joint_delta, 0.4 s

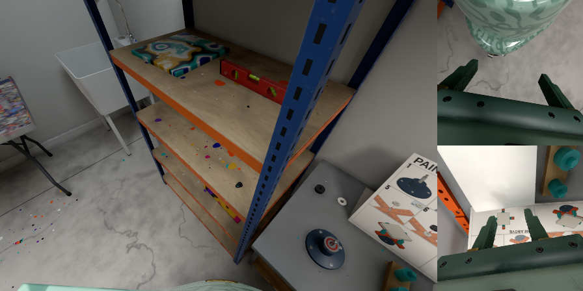R joints -50 30 53 111 75 -86 32, 126 -614 939, 20 -19 -96, 56 83 -5, 50. L joints 14 16 -130 29 -130 -9 -28, 43 249 544, -9 -24 -97, -95 33 1, 110. Torso joints 457. Base. Camera 109 3 1491, 66 3 -75, 5 -100 0

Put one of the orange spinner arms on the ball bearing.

R529547576300553488376497 L501504508507499505490500 B500500500
